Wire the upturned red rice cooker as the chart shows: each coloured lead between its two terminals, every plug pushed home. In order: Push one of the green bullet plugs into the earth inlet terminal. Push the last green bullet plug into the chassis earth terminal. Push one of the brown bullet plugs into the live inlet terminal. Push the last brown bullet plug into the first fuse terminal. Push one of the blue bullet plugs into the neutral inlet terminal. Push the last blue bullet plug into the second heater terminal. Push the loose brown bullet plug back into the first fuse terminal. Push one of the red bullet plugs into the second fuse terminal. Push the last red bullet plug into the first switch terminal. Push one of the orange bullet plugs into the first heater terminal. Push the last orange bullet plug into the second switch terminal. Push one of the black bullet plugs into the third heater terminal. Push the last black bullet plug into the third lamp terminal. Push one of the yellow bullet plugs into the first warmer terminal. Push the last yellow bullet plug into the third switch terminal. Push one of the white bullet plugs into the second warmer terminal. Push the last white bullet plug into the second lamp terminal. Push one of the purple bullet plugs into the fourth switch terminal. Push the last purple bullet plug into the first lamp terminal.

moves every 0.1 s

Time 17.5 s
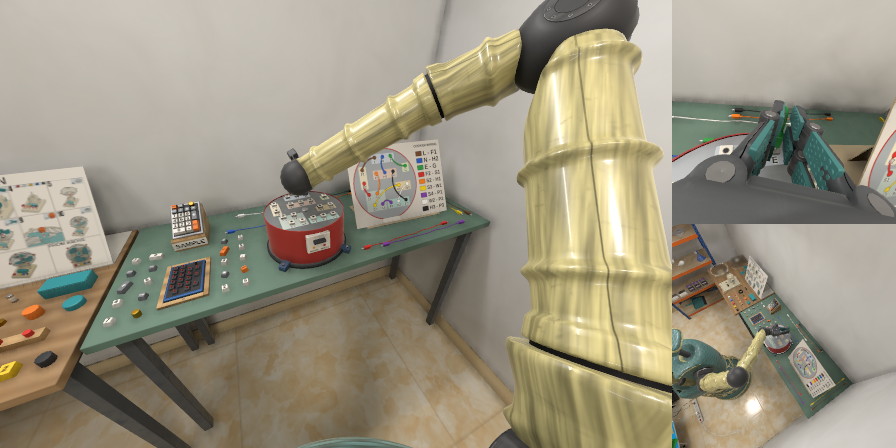C534 R467574430490540591599500511011e571491343 E482534

R500507495
R499508499
R499509500
R499510500
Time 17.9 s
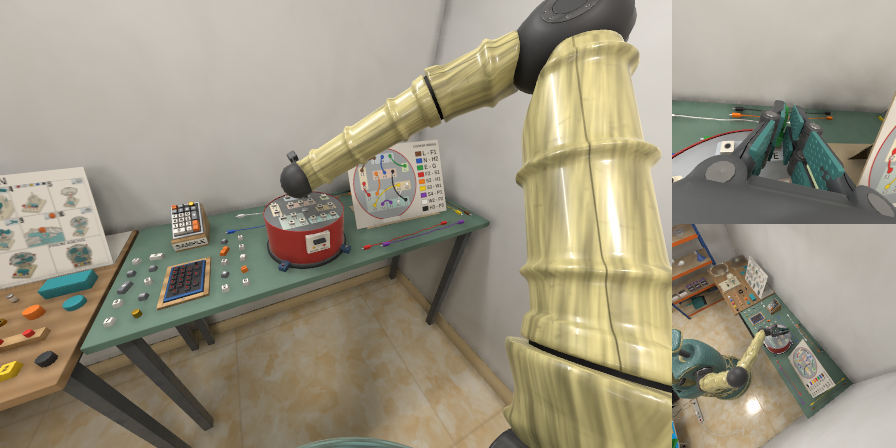C534 R467575429490539592599500511010e571491344 E482534

R500511500
hold
R500505500
R499503500
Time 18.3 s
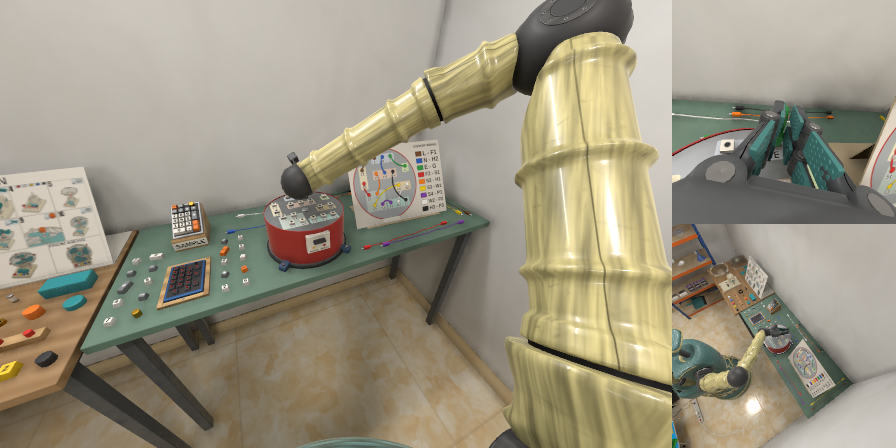C534 R467576429490539591599500511010e571491344 E482534

R499502500
hold
hold
R500500500500500500500
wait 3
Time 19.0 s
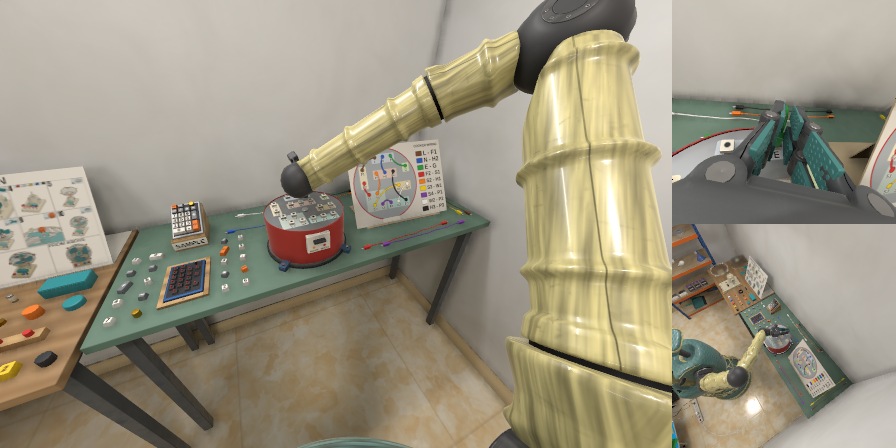C534 R468575429490540591599500511010e571491343 E482534

R499500500500500500510
R499500500500500500507
hold
hold
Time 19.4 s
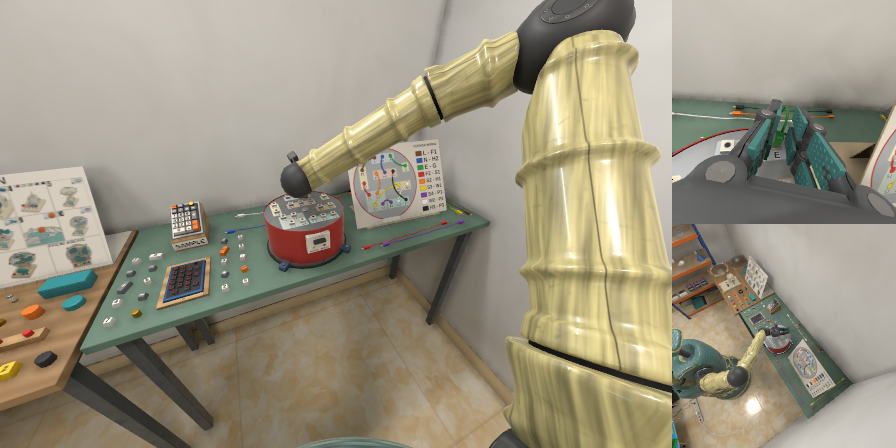C534 R467576429490540591599500511017e571491343 E482534

R500496495
R501488484498501500500
R502476476495505500500e506487486
R500464477489513500500e502490489
